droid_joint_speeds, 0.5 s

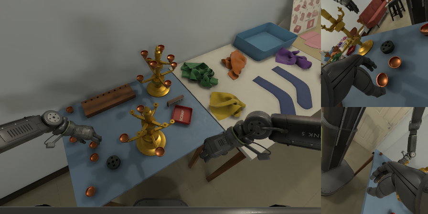R joints 79 71 -115 128 -80 42 116, 293 -180 182, 0 0 -100, -26 97 0, 20, tips 13 23 105, 20 56 105, 5 56 106, -8 34 55, -18 33 50. L joints 43 63 -81 79 122 -50 -100, 402 326 54, 0 0 -100, -3 100 0, 55, tips 13 -6 105, 20 -73 106, 5 -73 106, -8 -33 56, -18 -32 50. Torso joints 868. Base. Head 0 54. Camera 126 0 728, 58 0 -81, 0 -100 0

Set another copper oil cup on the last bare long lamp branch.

[0.00, 0.00, 0.00, 0.00, 0.00, 0.00, 0.00, 0.74, 0.000, 0.000, 0.000, 0.000, 0.000, 0.000, 0.000, 0.000, 0.000, 0.000, 0.000, 0.000, 0.000, 0.000, 0.000, -0.09, -0.12, 0.03, -0.20, 0.04, 0.01, -0.14, 0.32, 0.000, 0.000, 0.000, 0.000, 0.000, 0.000, 0.000, 0.000, 0.000, 0.000, 0.000, 0.000, 0.000, 0.000, 0.000, 0.000, 0.000, 0.000, 0.000, 0.00, 0.00]
